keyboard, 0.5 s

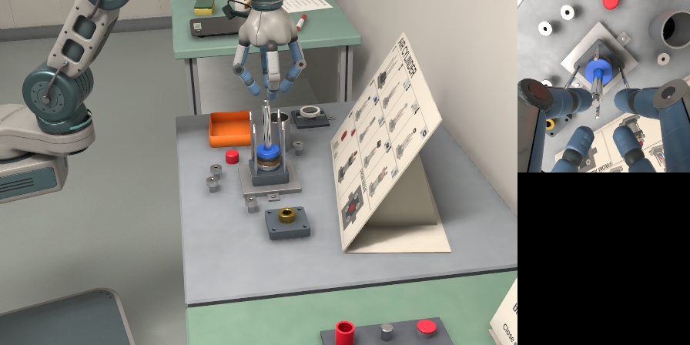R 2 551 1275, 1 100 -1, 99 -1 12, 36, tips 0 -28 157, 27 0 157, 0 27 157, -27 0 157. Base. Camera 767, -2 51 86, 100 4 0

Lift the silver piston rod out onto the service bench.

> a4 f59 s3 x10 thumb 0 3 -1 index -4 0 -1 middle 0 -5 -1 ring 5 0 -1
